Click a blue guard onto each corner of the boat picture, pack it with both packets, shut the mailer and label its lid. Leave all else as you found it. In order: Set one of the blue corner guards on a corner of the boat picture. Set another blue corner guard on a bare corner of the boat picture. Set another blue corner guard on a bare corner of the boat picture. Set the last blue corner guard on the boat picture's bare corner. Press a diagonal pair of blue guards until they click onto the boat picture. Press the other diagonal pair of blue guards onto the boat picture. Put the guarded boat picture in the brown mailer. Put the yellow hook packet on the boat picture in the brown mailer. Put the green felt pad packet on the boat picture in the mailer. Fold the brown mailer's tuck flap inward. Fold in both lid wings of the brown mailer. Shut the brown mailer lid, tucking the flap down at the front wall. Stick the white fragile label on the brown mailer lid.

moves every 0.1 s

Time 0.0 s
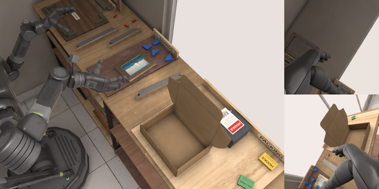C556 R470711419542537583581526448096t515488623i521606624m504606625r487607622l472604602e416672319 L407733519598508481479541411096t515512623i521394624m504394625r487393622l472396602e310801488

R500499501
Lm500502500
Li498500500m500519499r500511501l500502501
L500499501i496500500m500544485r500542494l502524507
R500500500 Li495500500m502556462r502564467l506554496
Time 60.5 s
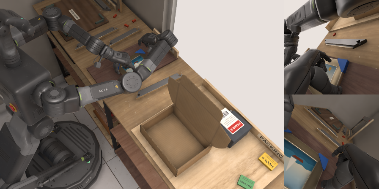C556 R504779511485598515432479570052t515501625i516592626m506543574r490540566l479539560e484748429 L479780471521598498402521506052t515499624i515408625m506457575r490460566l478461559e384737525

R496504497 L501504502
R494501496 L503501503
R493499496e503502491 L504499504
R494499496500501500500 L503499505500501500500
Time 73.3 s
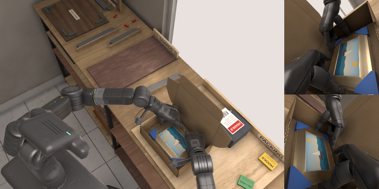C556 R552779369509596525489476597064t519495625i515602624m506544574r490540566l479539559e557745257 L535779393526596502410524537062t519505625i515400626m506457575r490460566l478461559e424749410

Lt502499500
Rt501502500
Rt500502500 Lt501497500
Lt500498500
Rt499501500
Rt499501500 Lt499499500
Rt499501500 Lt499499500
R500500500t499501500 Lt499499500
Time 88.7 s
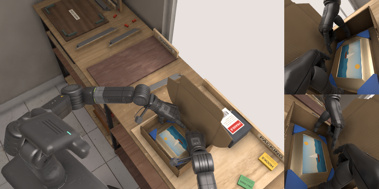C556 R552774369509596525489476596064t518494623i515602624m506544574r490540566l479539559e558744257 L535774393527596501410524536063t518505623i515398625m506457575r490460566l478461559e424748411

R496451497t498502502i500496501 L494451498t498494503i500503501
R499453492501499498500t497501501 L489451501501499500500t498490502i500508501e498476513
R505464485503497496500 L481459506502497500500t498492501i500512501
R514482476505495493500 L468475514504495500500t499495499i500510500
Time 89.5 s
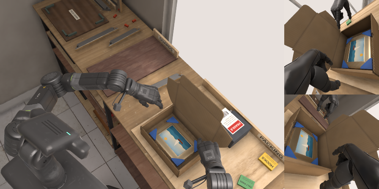C556 R564759351523589540471467590061t515495624i515599625m506544574r490540566l479539559e557724236 L510753405527595515406523526034t515487625i516419626m506457573r490460565l479461559e405738420

R523506469506493490500 L458495523505493500500t499504499i499497499r500500501l500500501
R525506474505493490500 L459496522505493500500t500504500i500497500
R530506480503493489500 L456495525506492499500t500502500
R535507489501494488500 L453495526506492499500i500497500
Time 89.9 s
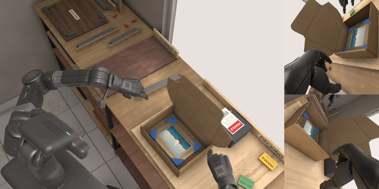C556 R576761341531582547458467585061t515495624i515598625m506544574r490540566l479539559e553712226 L493751414526593526404522518043t515493624i515413626m506457574r490460566l479461559e387735420

R539507499498494488500 L451495527506492499500
R541508506495494488500 L452495526506492500500
R542508510494495488500e509530523 L453495526506492500500
R543509510494495488500 L463496521505494500500
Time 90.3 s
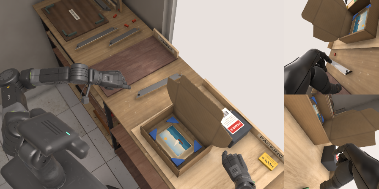C556 R594765344541579545447480582061t515495624i515598625m506544574r490540566l479539559e555722233 L473749425523590537403522509044t515493624i515413626m506457574r490460566l479461559e365728415

R542508510495495488500 L481497510503497500500
R542509510494495488500
R543509510494496488500
R544509510495496490500
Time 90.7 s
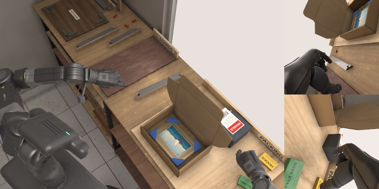C556 R612769347551575543439496579061t515495624i515598625m506544574r490540566l479539559e559732246 L471749427523590538403521508044t515493624i515413626m506457574r490460566l479461559e360725413

R544508509496497494500
R543507508497498498500
R542507507498499501500
R535506506499499503500
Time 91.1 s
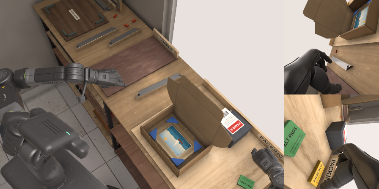C556 R630772351550576542436499577061t515495624i515598625m506544574r490540566l479539559e562735265 L471749427523590538403521507044t515493624i515413626m506457574r490460566l479461559e360726413

R519503503499500502500
hold
hold
R499499498
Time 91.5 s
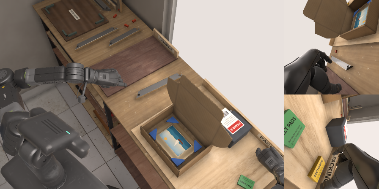C556 R633773352549576542436499577061t515495624i515598625m506544574r490540566l479539559e563734273 L471749427523590538403521508044t515493624i515413626m506457574r490460566l479461559e360725413

L499499500
hold
hold
hold
hold
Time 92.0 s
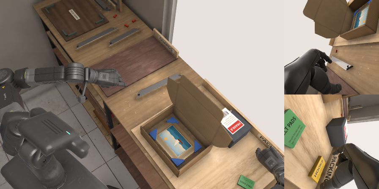C556 R633773352549577541436499577061t515495624i515598625m506544574r490540566l479539559e563734273 L471749427523590538403521508044t515493624i515413626m506457574r490460566l479461559e360726413

R505509500
R509518501
R508520502
R505516501499501500500
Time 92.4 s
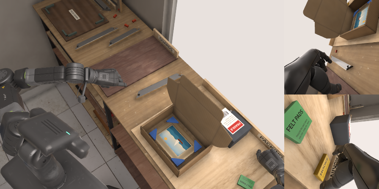C556 R635779352549577542436499577061t515495624i515598625m506544574r490540566l479539559e563734279 L471749427523590538403521508044t515493624i515413626m506457574r490460566l479461559e360726413

R502513500
R500510500
hold
R499501499
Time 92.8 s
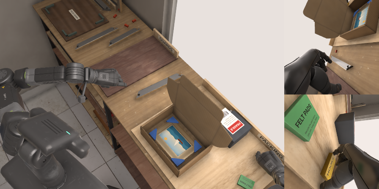C556 R636784352550577540437500578061t515495624i515598625m506544574r490540566l479539559e562735282 L471749427523590538403521508044t515493624i515413626m506457574r490460566l479461559e360726413

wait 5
R499498499
hold
R499498499
hold
hold
R499500500
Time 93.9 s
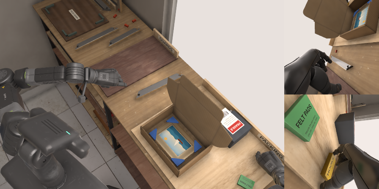C556 R636784352550577540437500578061t515495624i515598625m506544574r490540566l479539559e562735282 L471749427523590538403521508044t515493624i515413626m506457574r490460566l479461559e360726413

hold
R499500500
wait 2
Rt500503500i500497500
Rt500505500i500495500
Ri500495500
Rt501505500i501494500
Rt501506500i501494500
Rt501506500i501494500
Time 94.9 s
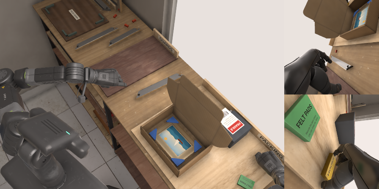C556 R636784352550577540437500578052t514501624i514592625m506544574r490540566l479539559e562735282 L471749427523590538403521508044t515493624i515413626m506457574r490460566l479461559e360726413

Rt501506500i500493500
Rt501506500i500493500
Rt501506500i500493500
Rt502502501i501497501
Rt502507501i501493501m500500498r500500499l500500499
Rt502509501i501491501m500500497r500500497l501500497
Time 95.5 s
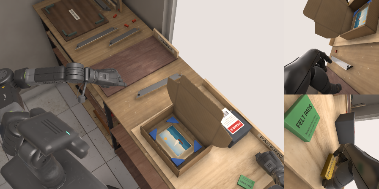C556 R636784352550577540437500578046t514505624i514587625m506544574r490540566l479539559e562735282 L471749427523590538403521508044t515493624i515413626m506457574r490460566l479461559e360726413

R500498499i501492500m500500497
R500490499m500500497r500500497
R497481499m500500497r500500497l501500498
R485476498502498501500e502501471
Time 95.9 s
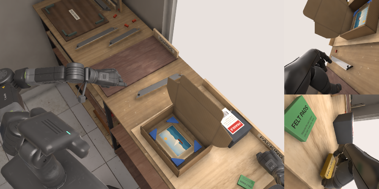C556 R636780352549577540437500578044t515506625i515586625m507544570r490540562l479539556e563734280 L471749427523590538403521508044t515493624i515413626m506457574r490460566l479461559e360726413

R471478496503495501500t500508500m500500497r500500497l500500498e499505459
R460483495504493501500e496507454
R456486494505493501500m500500497r500501498l500501498
R455489493504494501500
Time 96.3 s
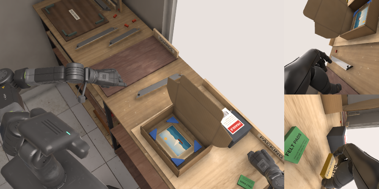C556 R622774350545576548431496572044t515506625i515586625m507544567r491540559l479539554e561737262 L471749427523590538403521508044t515493624i515413626m506457574r490460566l479461559e360726413

R455488492504495499500
R455487492504495499500t499508500m500501498r499501499l500501499
R455487491504495499500
R455487491505495498500
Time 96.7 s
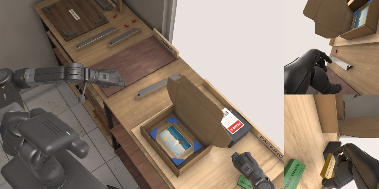C556 R604769347543572554426493567045t514506625i515586625m507544564r490541558l479541552e558735245 L471749427523590538403521508044t515493624i515413626m506457574r490460566l479461559e360726414

R455488491504495498500e492479467
R456488492504495498500e492476470
R456489493504495499500e493473474
R457490498502495499500
